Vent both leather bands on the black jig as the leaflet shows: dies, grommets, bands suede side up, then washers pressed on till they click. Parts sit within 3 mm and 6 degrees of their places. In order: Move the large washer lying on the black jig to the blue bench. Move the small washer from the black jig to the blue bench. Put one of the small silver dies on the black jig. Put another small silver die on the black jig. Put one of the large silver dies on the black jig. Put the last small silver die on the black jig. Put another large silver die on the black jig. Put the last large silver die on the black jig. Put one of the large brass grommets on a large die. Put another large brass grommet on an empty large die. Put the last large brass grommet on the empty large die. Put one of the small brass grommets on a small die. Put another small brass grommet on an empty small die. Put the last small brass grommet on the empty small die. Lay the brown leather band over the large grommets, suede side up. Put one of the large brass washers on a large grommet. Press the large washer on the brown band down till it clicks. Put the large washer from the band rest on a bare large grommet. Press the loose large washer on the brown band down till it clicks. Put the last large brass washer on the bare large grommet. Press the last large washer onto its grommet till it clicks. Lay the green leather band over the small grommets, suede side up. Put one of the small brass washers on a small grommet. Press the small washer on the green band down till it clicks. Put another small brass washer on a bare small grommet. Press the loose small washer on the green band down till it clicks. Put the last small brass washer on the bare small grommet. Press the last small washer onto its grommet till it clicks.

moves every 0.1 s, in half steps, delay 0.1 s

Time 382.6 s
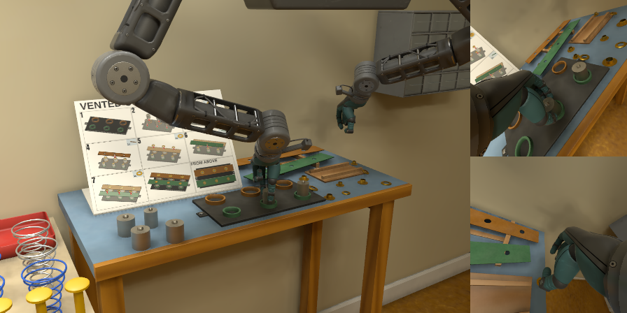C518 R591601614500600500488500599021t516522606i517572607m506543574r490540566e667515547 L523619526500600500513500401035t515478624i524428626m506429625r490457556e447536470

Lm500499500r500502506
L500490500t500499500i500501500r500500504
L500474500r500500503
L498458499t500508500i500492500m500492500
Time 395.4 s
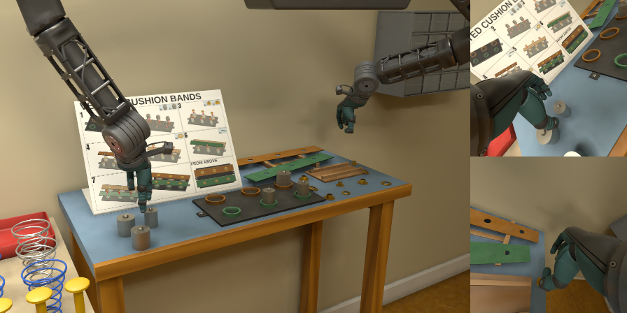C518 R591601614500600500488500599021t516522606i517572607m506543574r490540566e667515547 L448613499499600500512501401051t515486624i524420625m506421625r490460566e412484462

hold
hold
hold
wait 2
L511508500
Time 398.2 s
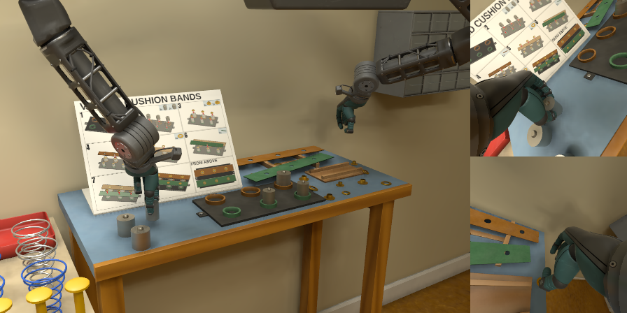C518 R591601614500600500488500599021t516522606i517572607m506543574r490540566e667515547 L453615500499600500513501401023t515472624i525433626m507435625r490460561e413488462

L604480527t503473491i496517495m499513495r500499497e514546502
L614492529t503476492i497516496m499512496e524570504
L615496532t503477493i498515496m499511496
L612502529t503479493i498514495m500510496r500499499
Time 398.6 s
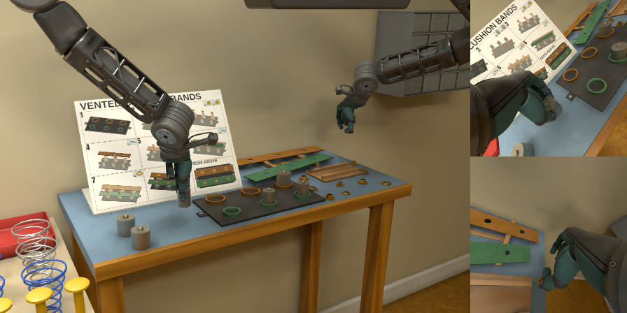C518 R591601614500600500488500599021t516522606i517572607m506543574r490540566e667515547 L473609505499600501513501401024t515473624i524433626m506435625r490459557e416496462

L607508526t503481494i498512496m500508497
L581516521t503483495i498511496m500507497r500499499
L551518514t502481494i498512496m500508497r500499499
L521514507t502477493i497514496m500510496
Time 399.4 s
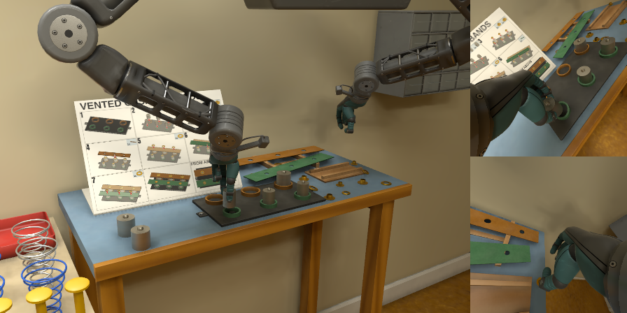C518 R591601614500600500488500599021t516522606i517572607m506543574r490540566e667515547 L497613512499600501513501401024t515473624i524434626m506436625r490457556e428516462

Lm500512495
Lt503472490i497517494
Lt503474491i497516495m500511495
Lt503476492i497515495m499510496
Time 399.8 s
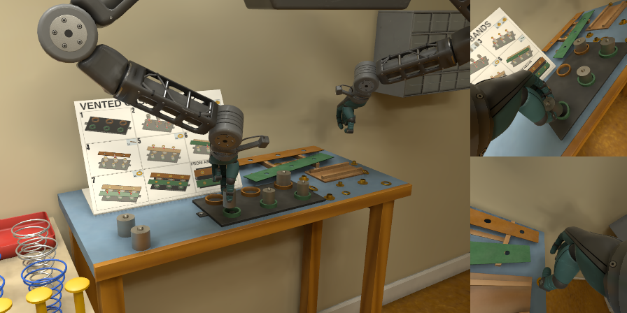C518 R591601614500600500488500599021t516522606i517572607m506543574r490540566e667515547 L497613512499600501513501401024t515473624i524434626m506436625r490457556e428516462

hold
Lt503477493i498514496m500509497
hold
L502500501
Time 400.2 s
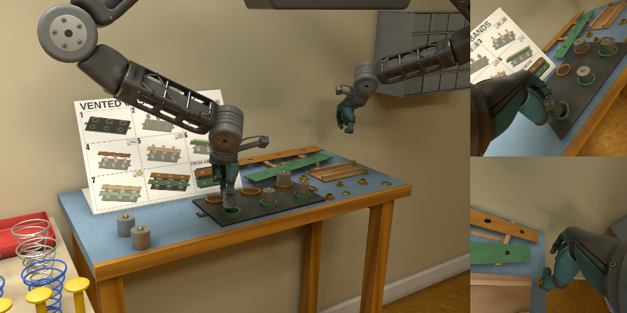C518 R591601614500600500488500599021t516522606i517572607m506543574r490540566e667515547 L497613512499600501513501401024t515473624i524434626m506436625r490457556e427516462

L505506502t502478493m500509496
L508512506
L506516505t502479494
L504518502t502478493
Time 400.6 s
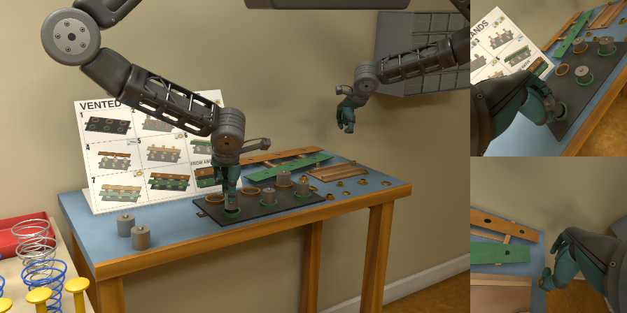C518 R592601614500600500488500599021t516522606i517572607m506543574r490540566e667515547 L498615513500600501513501401024t515473624i524434626m506436625r490457556e429518462

L500518500
L500516500
L500510500t503476492
L500504500
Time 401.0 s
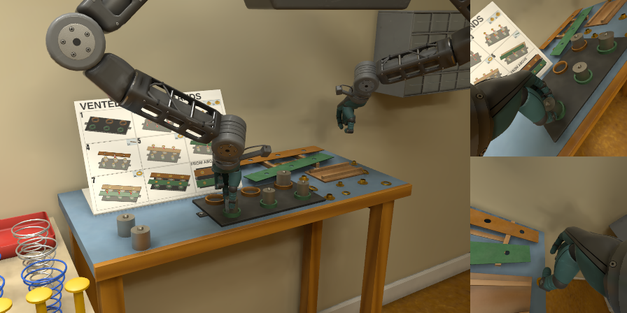C518 R591601614500600500488500599021t516522606i517572607m506543574r490540566e667515547 L499619513499600501513501401024t515474624i524434626m506436625r490457556e430520463

hold
Lt503475492i497515495m500510496
L500498500
hold
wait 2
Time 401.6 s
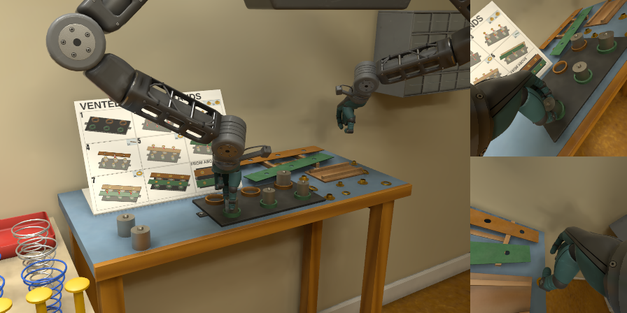C518 R591601614500600500488500599021t516522606i517572607m506543574r490540566e667515547 L499619513499600501513501401024t515474624i524434626m506436625r490457556e430520463

L500500500t502479493i498513496m500508497
Lt501491498i499505499m500503499
Lt500501500i500499500m500499500
Lt500503500i500497500m500497500
Lt500504500i500495500m500495500
Lt500508500i500491500m500490500r500501504
Lt500506500i500494500r500501505
Lt500503500m500495500r500501505
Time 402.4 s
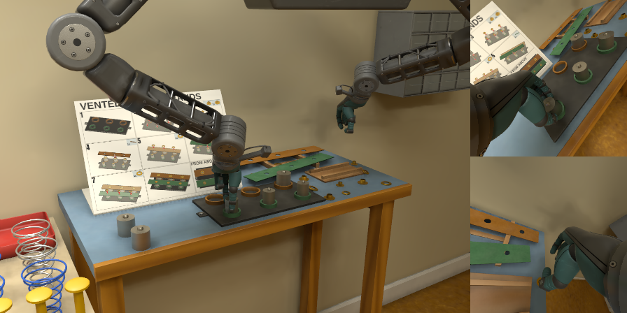C518 R591601614500600500488500599021t516522606i517572607m506543574r490540566e667515547 L499619513499600501513501401036t515479624i524427626m506429625r490457556e430520463

Lr500501505
L500488500r500501505
L500470500t500502500i500497499m500497500r500501504
L498454499t500508500i500492499m500492500
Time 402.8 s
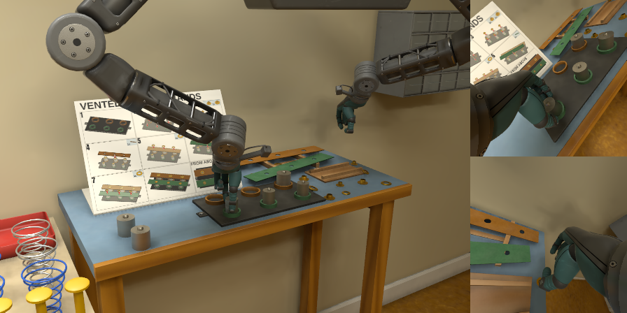C518 R591601614500600500488500599021t516522606i517572607m506543574r490540566e667515547 L499618513499600501513501401043t515482624i524425626m506425625r490459564e430519463

L496446498i500492500
L485432495m500495500
L468418488
L439428479
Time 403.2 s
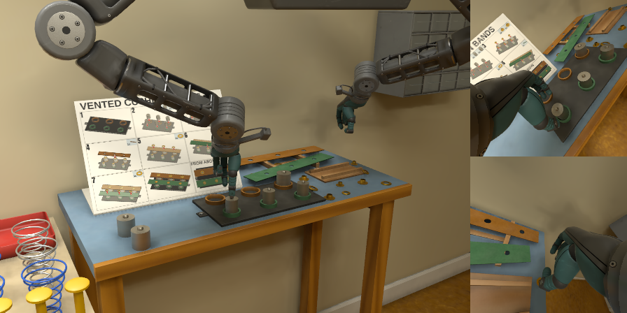C518 R592601614500600500488500599021t516522606i517572607m506543574r490540566e667515547 L498607512500600501513501401058t515490624i524416625m506417625r490460566e426513461

L416450471
L402476465
L398492463
L396500464
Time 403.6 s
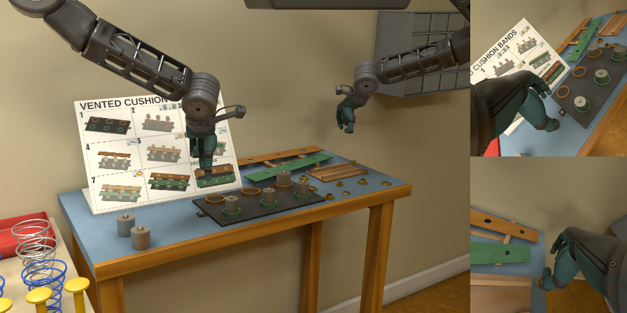C518 R591601614500600500488500599021t516522606i517572607m506543574r490540566e667515547 L482596506499600501513501401059t515490624i524416626m506416625r490460566e415493460

L396500464
L394500463
L395502461
L396512464
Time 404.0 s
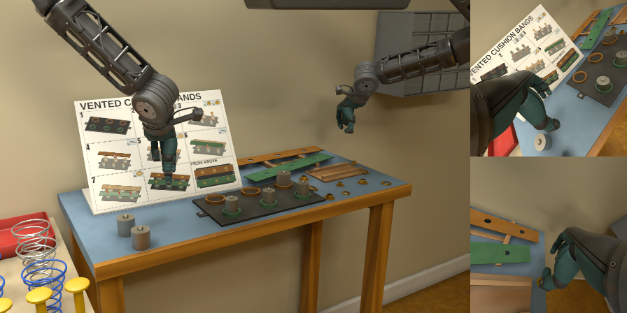C518 R591601614500600500488500599021t516522606i517572607m506543574r490540566e667515547 L460595499500600501513501401059t515490624i524416626m506416625r490460566e410475463

L400524464
L416548471
L437572478
L466574489
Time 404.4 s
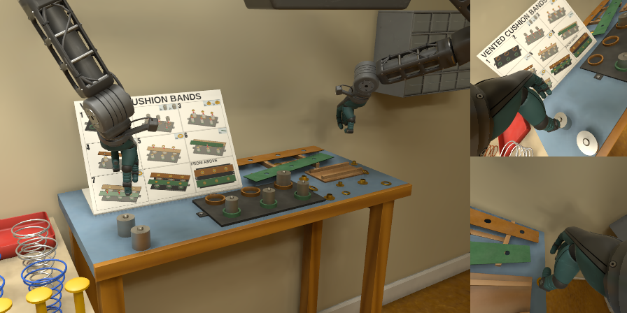C518 R591601614500600500488500599021t516522606i517572607m506543574r490540566e667515547 L440600491500600500512500401059t515490624i524416626m506416625r490460566e409469464

L486558496
L496532498
L500514500
hold
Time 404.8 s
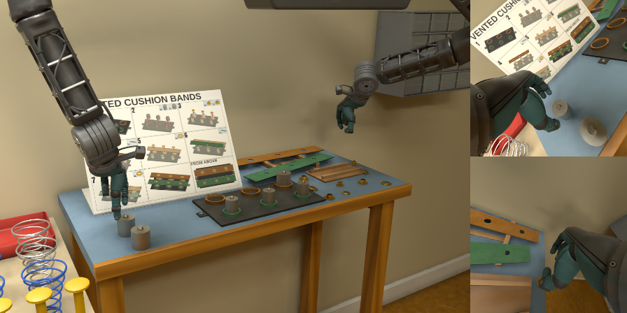C518 R591601614500600500488500599021t516522606i517572607m506543574r490540566e667515547 L435613490500600501513501401059t515490624i524416626m506416625r490460566e411479462

L500500500
hold
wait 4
L509510500
L518518499
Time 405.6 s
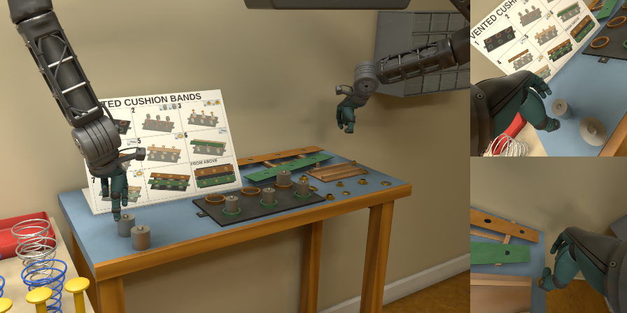C518 R591601614500600500488500599021t516522606i517572607m506543574r490540566e667515547 L435613489499600500513500401059t515490624i524416626m506416625r490460566e411480462

L518526499
L509528500
L502528501
L502524501
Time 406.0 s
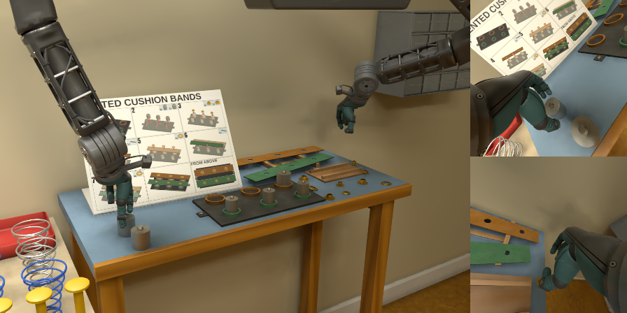C518 R591601614500600500488500599021t516522606i517572607m506543574r490540566e667515547 L438618489500600500513501401059t515490624i524416626m506416625r490460566e413486461

L500514500
hold
hold
Lt500493500i500506500m500506500
Lt500486500i500512500m500512500
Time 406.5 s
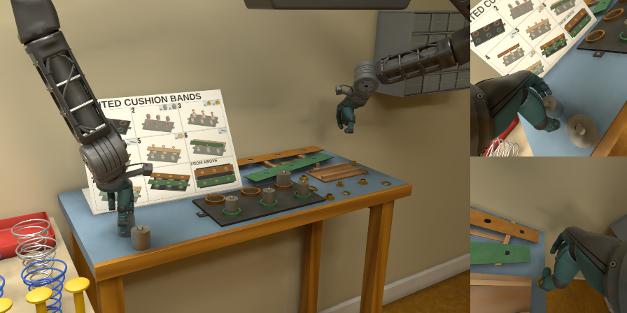C518 R591601614500600500488500599021t516522606i517572607m506543574r490540566e667515547 L438621489499600500513501401059t515490624i524416626m506416625r490460566e413488461

Li500512500m500512500
Lt500497500i500504500m500504500
Lt501492498i499504499m500503499r500500499
Lt502478494i498511497m500509497r500500497
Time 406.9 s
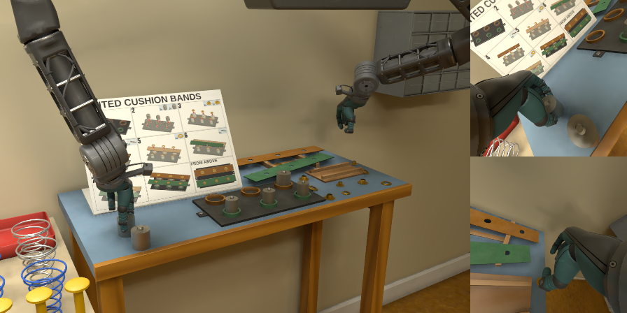C518 R591601614500600500488500599021t516522606i517572607m506543574r490540566e667515547 L438621489499600500513501401038t515480624i524427626m506427625r490460566e413488461

Lt503466488i498517495m499516494
Lt503466488i498518495m499516494r500500497
L500496500t504465487i498520495m499518494r500500497
L500482500
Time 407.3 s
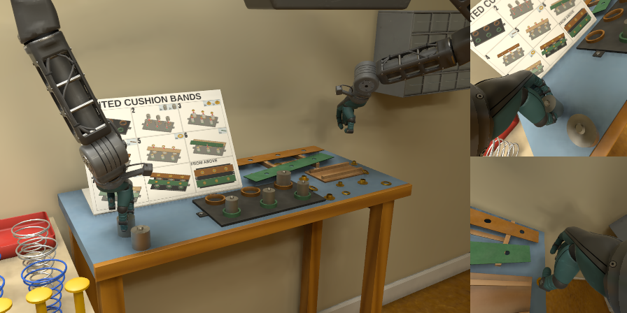C518 R591601614500600500488500599021t516522606i517572607m506543574r490540566e667515547 L438621489500600500513500401033t515476624i524428625m506429624r490460562e413488461

L503464503m500517494r500500497
L519450515t504466487i497518495m500516494
L542444534t503468489i497517496m500514495r500499497
L567458552t503471491i498515496m500513496
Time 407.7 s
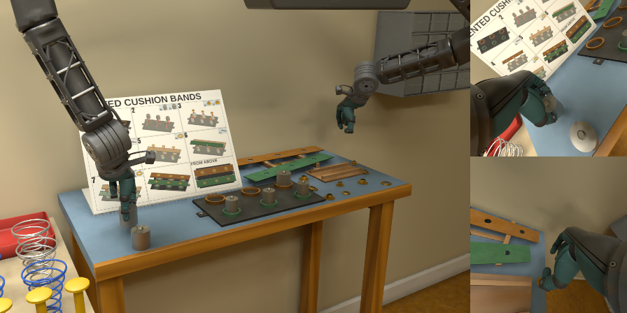C518 R591601614500600500488500599021t516522606i517572607m506543574r490540566e667515547 L441614491499600500513500401033t515477624i524428625m505430625r490459559e412483462

L579476562t503473491i498515496m501512496r500499498
L589490566t502475492i498514496m501511496r500499499
L590494567t502476493i498513497r500499499e513554506
L590496567t502477494m500510497r500499499
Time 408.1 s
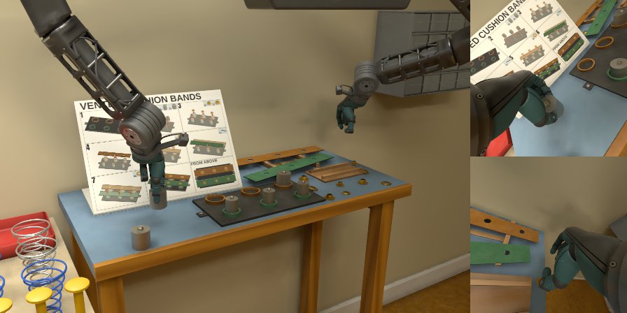C518 R592601614500600500488500599021t516522606i517572607m506543574r490540566e667515547 L457609504499600500513500401033t515477624i524428625m506429625r490458556e412485462

L588496568
L589498566t502477494i498512497
L589498566
L590496567
